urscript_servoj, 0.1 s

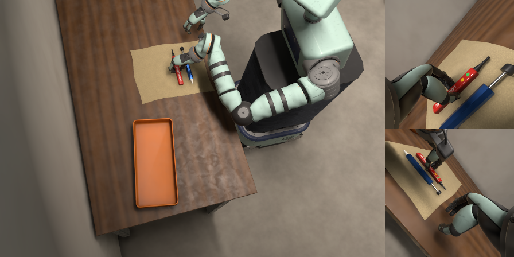R joints 121 83 -108 140 -147 70 -110, 483 -188 47, -1 -1 -100, 99 14 -1, 30, tips 12 18 104, 18 61 105, 3 61 105. L joints 85 25 -58 97 66 -116 115, 592 -33 17, 11 0 -99, -99 0 -11, 15, tips 13 -24 104, 18 -52 105, 4 -52 105. Torso joints 109. Base. Camera 812 644 1234, -17 -31 -93, -97 24 9
servoj([2.1191, 1.4451, -1.8837, 2.4359, -2.5671, 1.2169, -1.9281]) # right
rq_move(159) # right
set_thumb([0.012, 0.018, 0.104]) # right
set_index([0.018, 0.061, 0.105]) # right
set_middle([0.003, 0.061, 0.105]) # right
servoj([1.4815, 0.4436, -1.0182, 1.6999, 1.1538, -2.0283, 2.0140]) # left
rq_move(208) # left
set_thumb([0.013, -0.024, 0.104]) # left
set_index([0.018, -0.052, 0.105]) # left
set_middle([0.004, -0.052, 0.105]) # left
set_torso([0.109])
set_base([0.000, 0.000, 0.0000])

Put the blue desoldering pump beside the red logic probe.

servoj([2.1200, 1.4408, -1.8820, 2.4341, -2.5658, 1.2189, -1.9266]) # right
rq_move(160) # right
set_thumb([0.013, 0.019, 0.104]) # right
set_index([0.018, 0.060, 0.105]) # right
servoj([1.4808, 0.4437, -1.0188, 1.6999, 1.1526, -2.0273, 2.0139]) # left
rq_move(254) # left
set_thumb([0.015, -0.039, 0.100]) # left
set_index([0.017, -0.043, 0.102]) # left
set_middle([0.004, -0.048, 0.103]) # left
